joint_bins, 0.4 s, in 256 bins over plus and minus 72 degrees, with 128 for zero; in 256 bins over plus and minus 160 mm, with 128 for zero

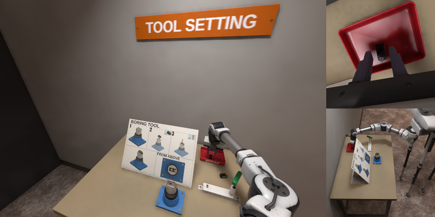R joints 54 89 -93 62 -96 76 30, 887 -278 52, 21 -9 -97, -37 -93 0, 32. Torso joints 665. Base. Camera 262 5 641, 91 5 -41, 5 -100 0

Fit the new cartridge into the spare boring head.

138 128 131 134 138 134 71 83 128 128 128 128
